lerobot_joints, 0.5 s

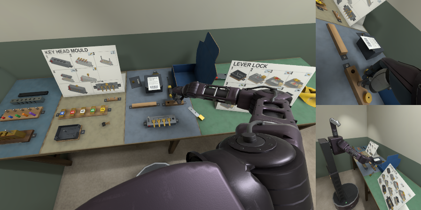R joints 37 64 -68 97 37 -35 42, 477 -287 65, 0 0 -100, 98 18 0, 4, tips 13 30 105, 20 45 106, 5 48 105, -8 34 49, -18 34 45. Torso joints 792. Base. Head -21 58. Camera 115 -29 677, 50 -19 -85, -36 -93 0
{"j1.pos": 36.9, "j2.pos": 63.6, "j3.pos": -68.3, "j4.pos": 97.4, "j5.pos": 37.3, "j6.pos": -35.3, "j7.pos": 41.8, "grip.pos": 5, "thumb_x.pos": 12.9, "thumb_y.pos": 30.0, "thumb_z.pos": 104.7, "index_x.pos": 20.2, "index_y.pos": 45.0, "index_z.pos": 105.7, "middle_x.pos": 4.9, "middle_y.pos": 48.3, "middle_z.pos": 105.4, "ring_x.pos": -8.0, "ring_y.pos": 34.3, "ring_z.pos": 49.1, "little_x.pos": -17.9, "little_y.pos": 34.0, "little_z.pos": 44.6, "t1.pos": 792.0, "forward.pos": 0.0, "left.pos": 0.0, "turn_left.pos": 0.0, "pan.pos": -21.4, "tilt.pos": 57.9}

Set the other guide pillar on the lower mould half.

{"j1.pos": 29.8, "j2.pos": 70.7, "j3.pos": -65.2, "j4.pos": 119.2, "j5.pos": 24.4, "j6.pos": -45.9, "j7.pos": 57.4, "grip.pos": 0, "thumb_x.pos": 13.9, "thumb_y.pos": 38.9, "thumb_z.pos": 101.7, "index_x.pos": 19.2, "index_y.pos": 40.6, "index_z.pos": 103.7, "middle_x.pos": 4.9, "middle_y.pos": 42.3, "middle_z.pos": 103.4, "ring_x.pos": -8.7, "ring_y.pos": 35.0, "ring_z.pos": 48.4, "little_x.pos": -17.9, "little_y.pos": 34.9, "little_z.pos": 43.6, "t1.pos": 792.4, "forward.pos": -0.1, "left.pos": 0.0, "turn_left.pos": 0.0, "pan.pos": -21.3, "tilt.pos": 57.7}
